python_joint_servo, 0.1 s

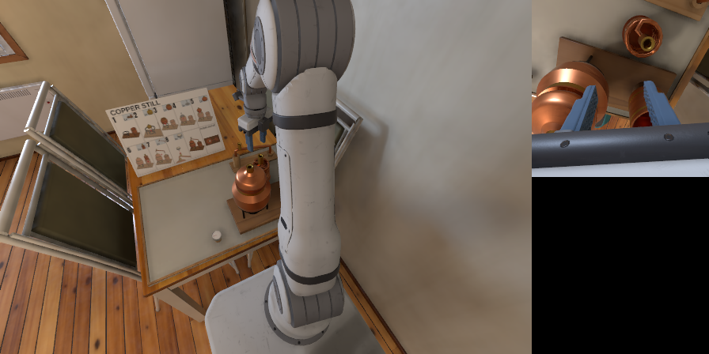R joints 12 20 107 0 53 -35, 537 -101 260, -1 0 -100, 39 -92 -1, 52. Torso joints 483. Camera -6 117 772, 58 -27 -77, -42 -91 0
arm.servo_j([0.210, 0.350, 1.875, 0.003, 0.924, -0.610])
arm.gripper.move(0.052)
torso.move(0.483)

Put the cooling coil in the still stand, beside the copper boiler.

arm.servo_j([0.236, 0.477, 1.801, 0.000, 0.864, -0.634])
